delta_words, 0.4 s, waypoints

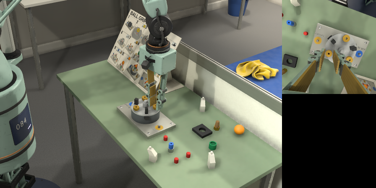R 68 835 1214, 0 100 0, -70 0 72, 29. Base. Camera 1693, 1 55 84, 100 -1 0

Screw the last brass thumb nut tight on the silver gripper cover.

R right 0 ccw 39 B500500500
